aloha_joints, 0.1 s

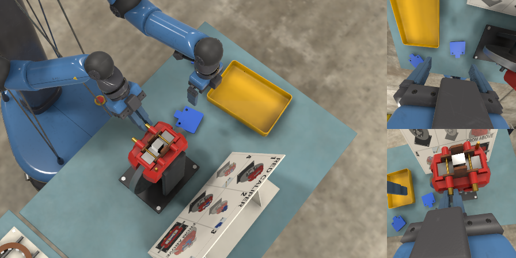R joints -34 4 115 -21 -84 29, 521 -17 261, 64 0 -77, 0 -100 0, 12. L joints -3 24 88 0 -113 3, 569 192 222, 0 0 -100, 0 -100 0, 94. Torso joints 768. Base. Camera 950 -411 1716, -20 30 -93, 77 64 4
[-0.049, 0.423, 1.545, 0.000, -1.968, 0.049, 1.00, -0.588, 0.066, 2.002, -0.365, -1.464, 0.512, 0.12, 0.768, 0.000, 0.000, 0.000]

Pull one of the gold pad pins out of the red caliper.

[-0.049, 0.419, 1.553, 0.000, -1.971, 0.049, 1.00, -0.604, 0.043, 2.034, -0.374, -1.476, 0.522, 0.00, 0.768, 0.000, 0.000, 0.000]
